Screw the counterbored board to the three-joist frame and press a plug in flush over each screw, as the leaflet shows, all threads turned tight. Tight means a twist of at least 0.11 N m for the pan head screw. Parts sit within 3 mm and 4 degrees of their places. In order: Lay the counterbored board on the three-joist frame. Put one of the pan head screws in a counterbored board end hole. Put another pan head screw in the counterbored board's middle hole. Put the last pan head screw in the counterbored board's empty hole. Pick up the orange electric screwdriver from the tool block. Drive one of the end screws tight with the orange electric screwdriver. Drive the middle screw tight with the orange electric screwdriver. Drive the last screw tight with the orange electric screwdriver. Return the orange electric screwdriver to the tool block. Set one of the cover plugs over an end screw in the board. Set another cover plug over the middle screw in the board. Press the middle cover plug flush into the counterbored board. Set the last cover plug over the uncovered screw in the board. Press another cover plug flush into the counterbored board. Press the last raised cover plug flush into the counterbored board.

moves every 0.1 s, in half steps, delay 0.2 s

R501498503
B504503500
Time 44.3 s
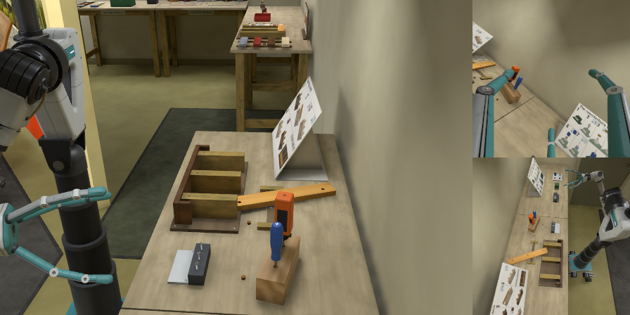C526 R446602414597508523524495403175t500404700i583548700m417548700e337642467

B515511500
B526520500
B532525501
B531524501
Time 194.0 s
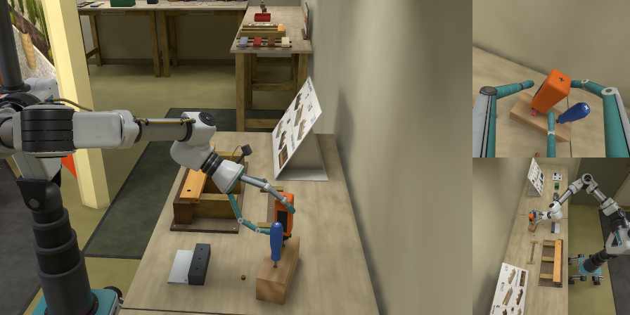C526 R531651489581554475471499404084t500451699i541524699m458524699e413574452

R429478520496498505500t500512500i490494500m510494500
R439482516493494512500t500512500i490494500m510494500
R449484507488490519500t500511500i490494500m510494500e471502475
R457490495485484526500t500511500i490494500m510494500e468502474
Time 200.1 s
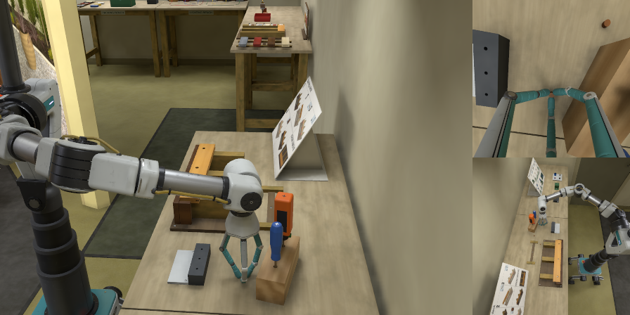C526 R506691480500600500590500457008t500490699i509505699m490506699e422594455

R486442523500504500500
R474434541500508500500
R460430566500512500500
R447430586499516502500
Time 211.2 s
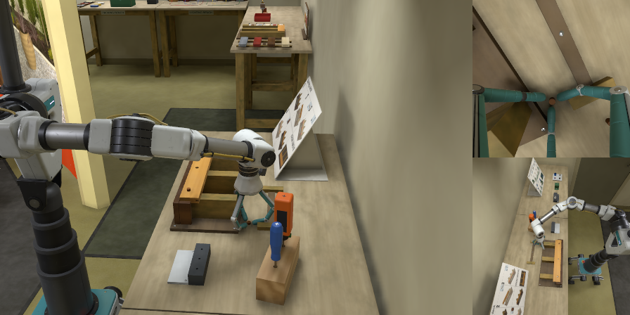C526 R510699541499600500544500410023t500482668i515509668m485509668e442597491

Rt500505500i495498500m504498500
Rt500505500i495498500m504498500
Rt500505500i495498500m504497500
Rt500501499i499499499m501499499
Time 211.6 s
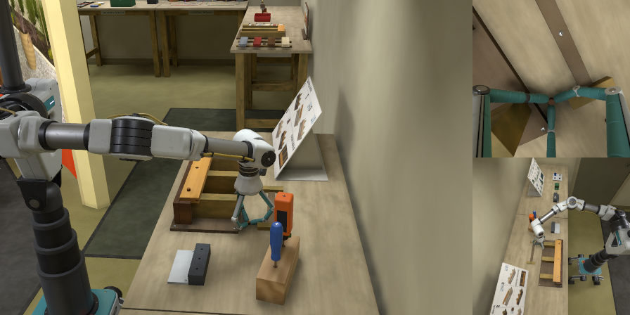C526 R510699541499600500544500410010t500489668i510506668m489507668e442597491

Rt500502497i497497497m503497497
Rt500503497i496497497m504497497
Rm503498498
Ri496498498
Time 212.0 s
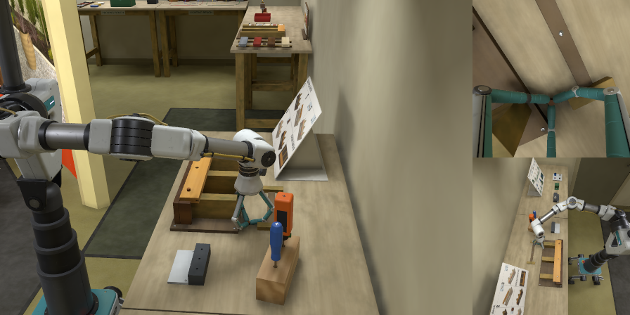C526 R510699541499600500544500410008t500490667i509505667m490506667e442597491

hold
Rt500502499
hold
hold
R497476503
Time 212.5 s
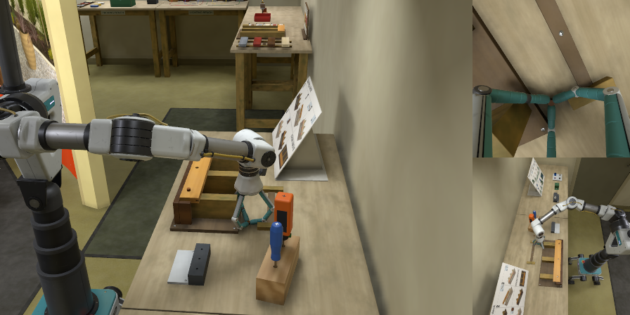C526 R510699541499600500544500410008t500491667i508505667m490506667e442597491

R498452504
R498418504
R498392506i498499498m502498499
R498372510
R497362514t500502500e489434506
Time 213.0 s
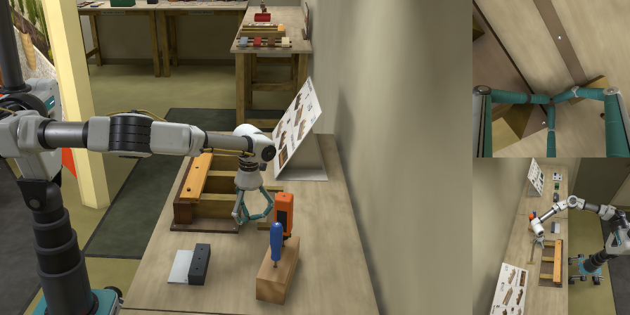C526 R510693541499600500544500410008t500491667i508505667m490506667e441594491

R496358520i497499499e488434513
R496356526e489434521
R494358536
R494360547
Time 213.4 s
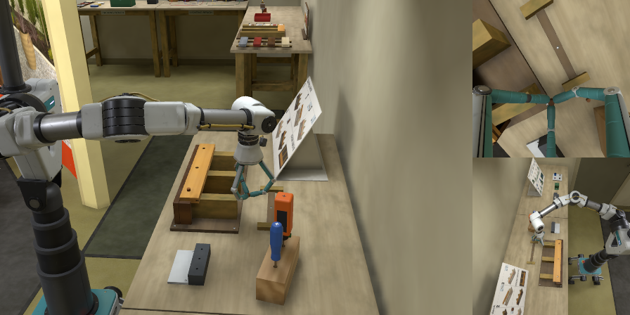C526 R511672543500600500544500410008t500490668i509505667m490506667e439583491

R490368561
R487378573
R480398585
R472420594
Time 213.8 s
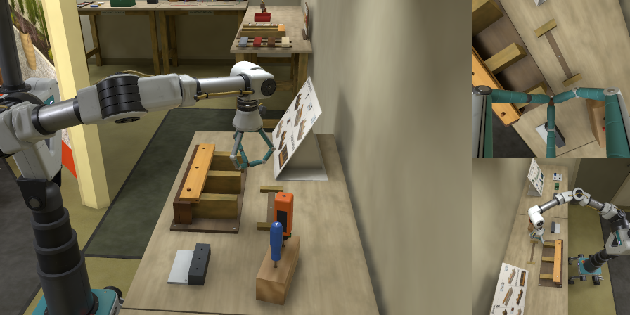C526 R510649549500600500544501410008t500491668i508505667m490506667e438572496

R462448597
R452474597
R435504594e495484533
R422528589
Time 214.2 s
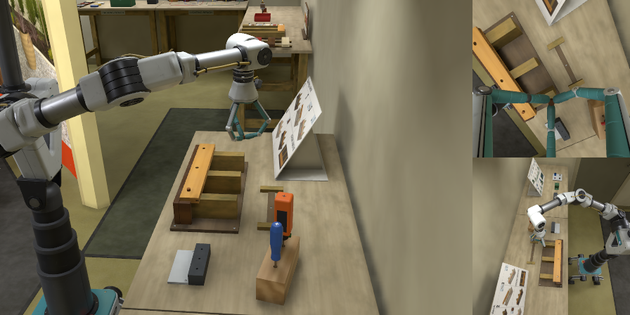C526 R507635564500600500544500410008t500491668i508505667m490506667e438567507

R407552579
R400568565
R395580550t500502498i498498499m503499499
R395588539
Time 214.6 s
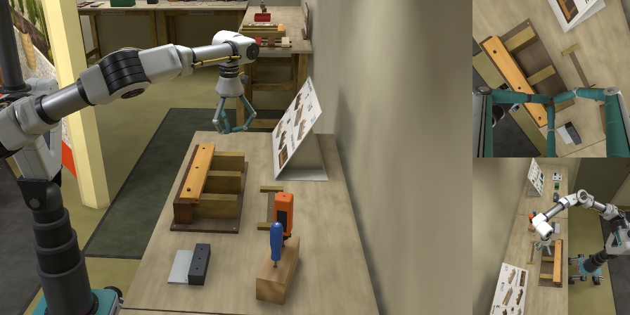C526 R495638579500600500544500410008t500491668i508505667m490506667e437564511

R397594529e504512484
R405596521500500500500
R425588514
R446572510
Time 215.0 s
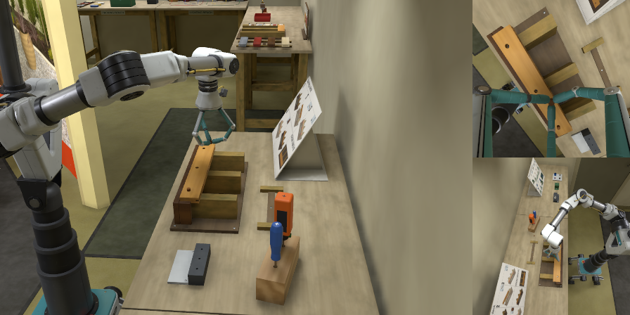C526 R479652586500600500544500410008t500491667i509505667m490506667e437565508

R469546507
hold
hold
hold
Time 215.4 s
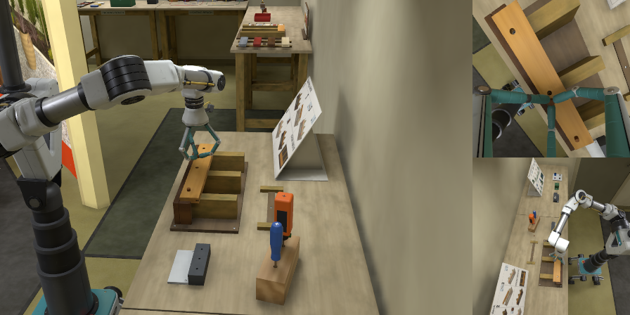C526 R469665588500600500544500410008t500491667i509505667m490506667e438567508

hold
hold
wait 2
R499512502
R498526504
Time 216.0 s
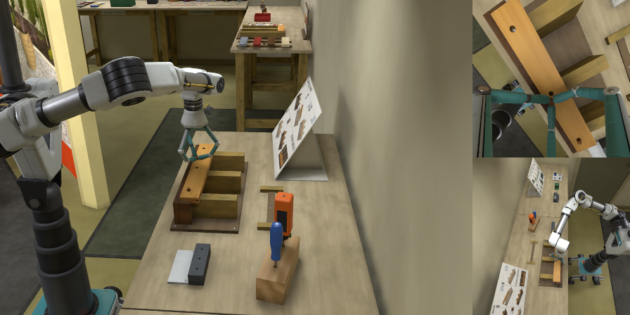C526 R468666588500600500544500410008t500491667i509505667m490506667e438568508

R498536504
R498534504
R497526503
R497520501t500501500i498499499m502499499
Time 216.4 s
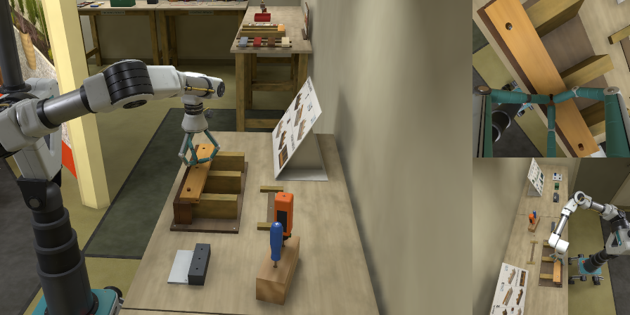C526 R468670588500600500544500410008t500491667i509505667m490506667e439570508

Ri499500500m501500500
Rt500499500i501500500m499500500
Ri501501500m499501500
Rt500498500i502501500m498501500
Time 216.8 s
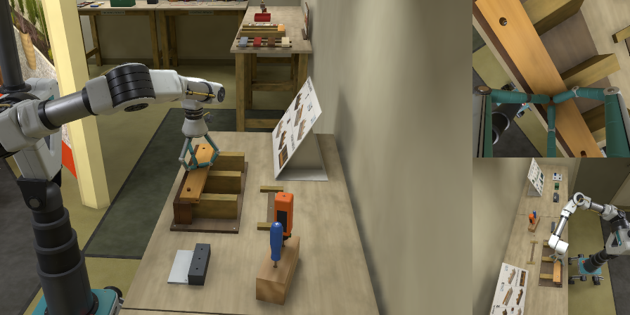C526 R468674588500600500544500410009t500490667i509505668m490507667e440572509

Rt500497500i502501500m498501500
Rt500497500i502501500
Rt500498500
Rt500499500i501501500
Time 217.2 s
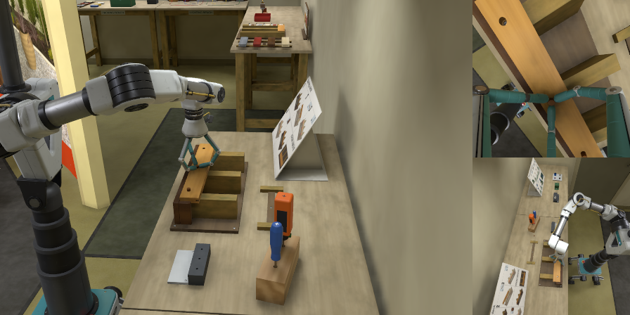C526 R468674588500600500544500410014t500487667i511507668m488508667e440572509

Rt500499500
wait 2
R497492503
R497484503
R496482500
R496484500
R496490500
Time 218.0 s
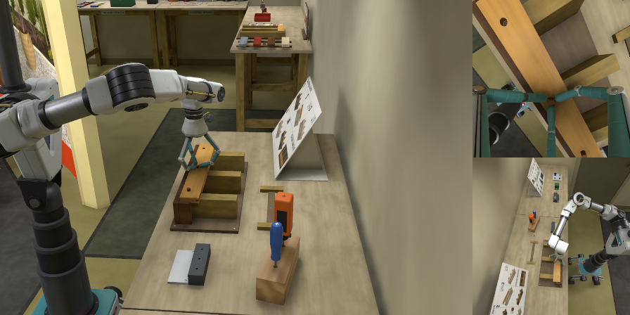C526 R468673588500600500544500410017t500485667i513508668m487508668e440571509

hold
R497496501
Rt500503500i498498500m502498500
Rt500505500i496497500m504497500
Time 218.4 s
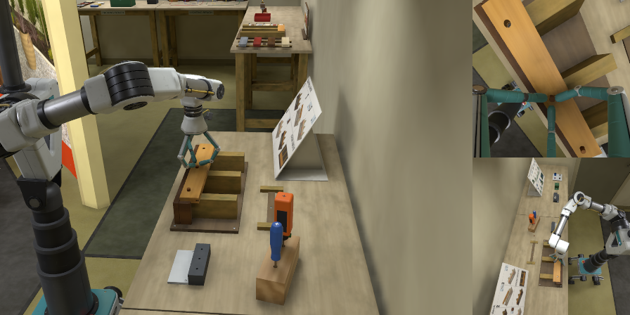C526 R468671588500600500544500410017t500485667i513508668m487508668e439571508

Rt500505500i496497500m504497500
Rt500502499i497499499m503499499
Rt500508495i490495494m510495494
Rt500502500i497499499m503499499
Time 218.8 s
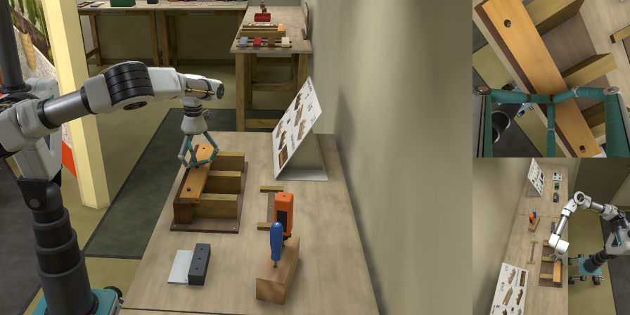C526 R468671588500600500544500410007t500490667i509505668m491505667e439570508

Rt500505498i494496497m506496497
R497502501t500498502i502501502m498501502
R497504501
R497508501
R499508502
